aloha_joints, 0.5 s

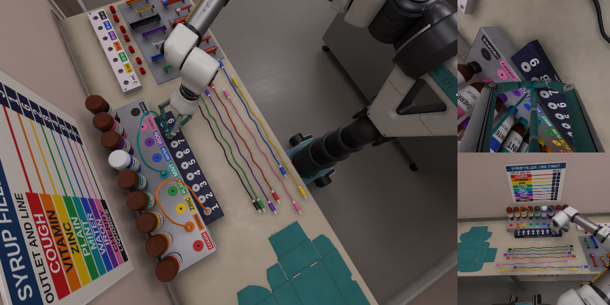R joints 81 66 -87 97 -113 60 101, 635 -333 66, 48 0 -88, -39 89 -22, 10, tips 0 -13 198, 6 2 197, -13 8 199. Torso joints 387. Base. Camera 624 -16 784, -18 -20 -96, -88 48 7
[1.407, 1.144, -1.516, 1.698, -1.966, 1.053, 1.754, 0.06, 0.000, -0.013, 0.198, 0.006, 0.002, 0.197, -0.013, 0.008, 0.199, 0.387, 0.000, 0.000, 0.000]

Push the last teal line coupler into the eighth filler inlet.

[1.430, 1.130, -1.505, 1.679, -1.949, 1.079, 1.689, 0.08, 0.000, -0.015, 0.198, 0.008, 0.003, 0.197, -0.014, 0.009, 0.199, 0.387, 0.000, 0.000, 0.000]
